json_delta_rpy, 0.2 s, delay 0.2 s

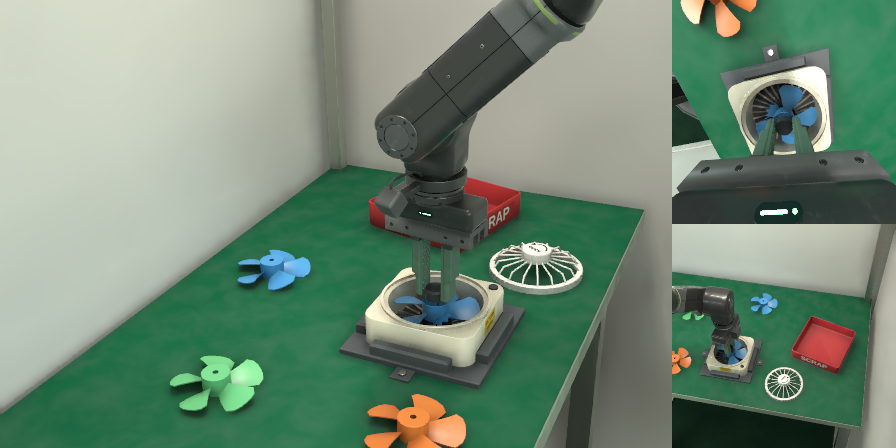R 529 -77 66, 0 0 -100, 99 -11 0, 23. Camera 189 752 584, 45 -78 -43, -88 -47 -5

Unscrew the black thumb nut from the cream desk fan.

{"arm": {"position": {"x": 0.4, "y": 0.0, "z": 0.1}, "rotation": {"roll": 0.0, "pitch": 0.0, "yaw": 24.1}, "grip": 0.00}}
